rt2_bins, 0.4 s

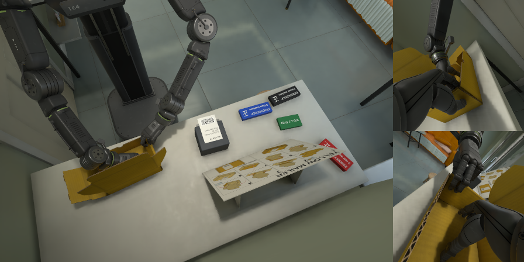R 564 -76 775, 1 7 -100, 20 98 7, 81, tips 13 -8 104, 18 86 105, 3 87 105, -11 88 102, -24 87 86. L 510 6 807, 23 -26 -94, -30 90 -32, 13, tips 12 -29 103, 20 -53 105, 6 -56 105, -9 -36 47, -18 -35 42. Base. Camera 899 61 1740, -36 14 -92, 37 93 0

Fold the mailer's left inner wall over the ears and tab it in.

0 124 124 127 128 128 124 0 128 129 129 128 128 128 128 128 128 128 127 128 128 127 128 128 128 128 128 128 128 255 131 121 123 127 132 126 128 132 125 128 128 128 128 128 128 128 128 128
